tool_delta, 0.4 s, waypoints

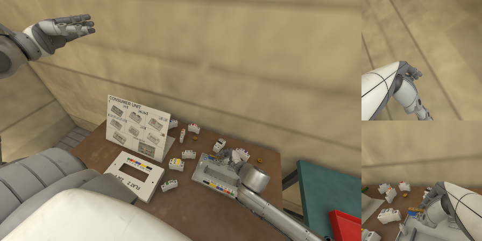R 183 664 368, -61 74 28, 43 2 90, 0, tips 17 40 133, 17 63 135, 7 49 68, -11 46 60. L -272 104 487, 91 -7 42, 41 -7 -91, 104, tips 9 10 133, 25 -112 135, 6 -113 135, -11 -113 131. Base. Head 33 46. Camera 774, 0 72 69, 100 0 0

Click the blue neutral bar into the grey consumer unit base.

R497535504499500500499t503525490i505475489m500500500r500499500 L500500500500500500500 B500500500
